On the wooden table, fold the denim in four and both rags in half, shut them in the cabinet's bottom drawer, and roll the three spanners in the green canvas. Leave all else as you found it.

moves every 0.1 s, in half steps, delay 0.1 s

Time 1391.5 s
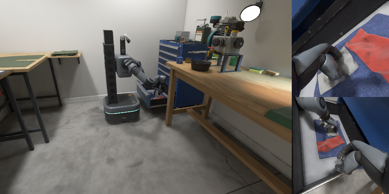C524 R551683713477596485542524587019t517529624i525565625m506565624r486566621e509620622 L546726785501600500407501463066t517494624i527412625m506412625r484413621e468612805

Lt500504499i500499500
L500502500t500505499i500498500m500494500r500497500
Lt500504499i500498500
L502502501t500502500i500496500m500493500r500496500
hold
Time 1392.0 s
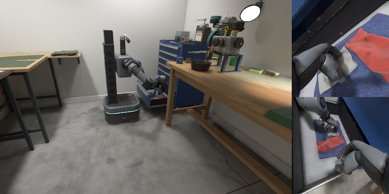C524 R551683713477596485542524587019t517529624i525565625m506565624r486566621e509620622 L546726785501600500407500463075t517500623i528409625m506408625r484410621e468612805

L502500501t500501501i500495500m500494500r500496500
Lt500501500m500495500
L502502501t500502500i501495500m500494500r500497500
hold
Lt500503500i500496500m500495500r500496500
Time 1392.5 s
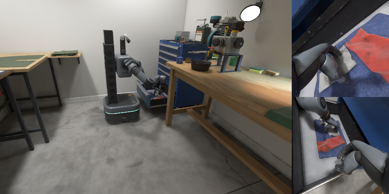C524 R551683713477596485542524587019t517529624i525565625m506565624r486566621e509620622 L546726785501600500407500463082t517501624i528403625m506402624r483405621e468612805

Lt500503500i500498499
Lt500504500i500497499m500495499r500496500
L502502501
Li500499500
Li500501501m500498500
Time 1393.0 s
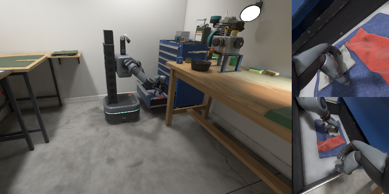C524 R551683713477596485542524587019t517529624i525565625m506565624r486566621e509620622 L547726785501600500407500463092t517506624i529399624m506397624r483400621e469612805

Li500502501m500500501
Lm500501501
L500502500i500502500
Lm500502500
hold
Lm500502500
Lm500502501
L500498500500500500500m500503501
L500492500
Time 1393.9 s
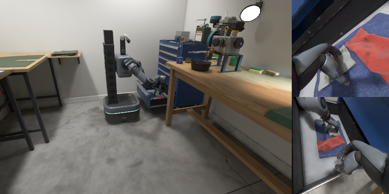C524 R551683713477596485542524587019t517529624i525565625m506565624r486566621e509620622 L547726785501600500407501463091t517507624i528401625m506398625r483400621e469612805

L498486499502498501500m500503500
L500480500i500499500m500501500
L500478500
L500478500501498498500m500499500
L500478500t500497500i500503500m500502500r500502500
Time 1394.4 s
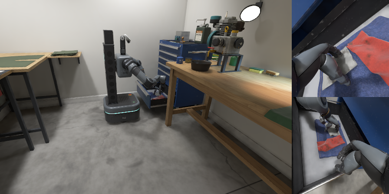C524 R551683713477596485542524587019t517529624i525565625m506565624r486566621e509620622 L546722785501600501408501462090t517507624i528400625m506401625r483400621e469609806

L497486501t500492500i499509500m500508500r501507500
L492494502t500488500i499512500m500511500r501511500
L491498504t500489500i499511500m500511500r501511500
L491498504t500490500i499511500m500512500r501511500
L492498502t500489500i499511500m500512500r501511500
